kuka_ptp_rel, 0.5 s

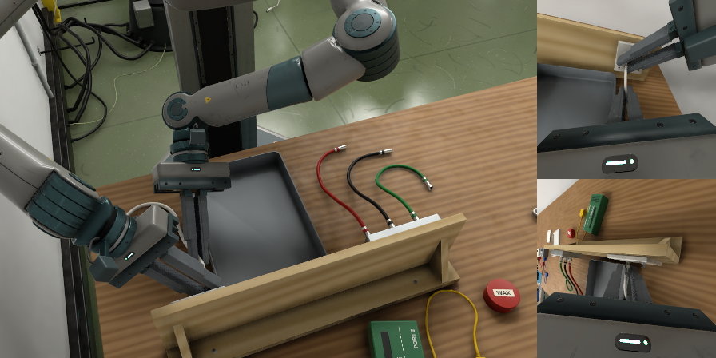R joints 80 44 -90 84 -73 46 -148, 741 -171 884, 26 61 -75, 5 -78 -62, 21. L joints 81 -5 -112 95 17 -84 133, 670 -175 860, 86 -13 -49, 5 -94 34, 6. Torso joints 678. Base. Camera 1097 -172 1578, -61 17 -77, 27 96 0

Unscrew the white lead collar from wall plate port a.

R: PTP_REL {A1 -8.90, A2 -0.37, A3 9.34, A4 -4.55, A5 12.95, A6 1.40, A7 -12.75}
R: GRIP(6.6)
L: PTP_REL {A1 0.01, A2 0.05, A3 -0.01, A4 0.10, A5 -0.04, A6 -0.04, A7 0.04}
L: GRIP(0.0)
